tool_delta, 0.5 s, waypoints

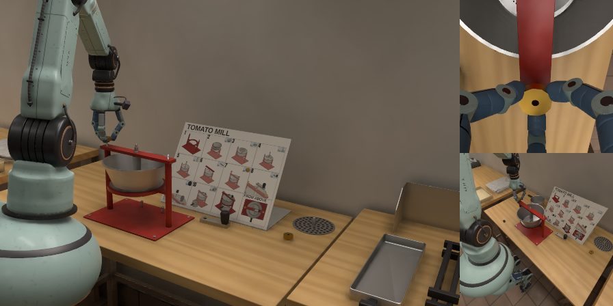R -387 362 1429, -1 100 0, -88 -1 -48, 21, tips 0 -19 146, 16 9 145, -16 9 145. Base. Camera 616, 1 27 96, 100 -3 0

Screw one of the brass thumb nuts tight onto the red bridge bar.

R500500510500500500498t500531480i469477474m531476473 B500500500
